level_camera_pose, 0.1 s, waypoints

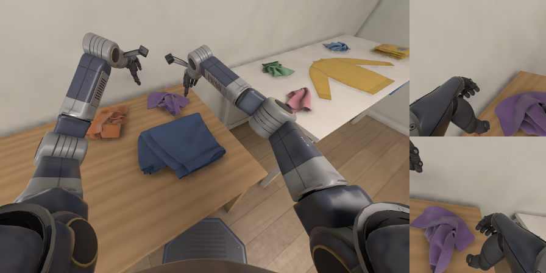R -94 390 606, -28 96 3, -6 -5 100, 59, tips 15 10 124, 21 84 125, 4 84 125, -13 84 122, -28 87 110. L -302 317 604, -2 95 31, 20 30 -93, 69, tips 13 -5 125, 22 -89 125, 3 -89 125, -13 -89 122, -27 -90 109. Base. Head 0 52. Camera 1307, 0 79 62, 100 0 0
R476598401472596503494495600059t500500500i500500500m500500500r500500500l500500500 L425579401498595531520530407069t500500500i500500500m500500500r500500500l500500500 B500500500 E500500

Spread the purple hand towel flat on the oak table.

R476598401472596503495495600060l500499500 L422594403499598522520521404069t501500500i499501501m501501500l500500501 E501500
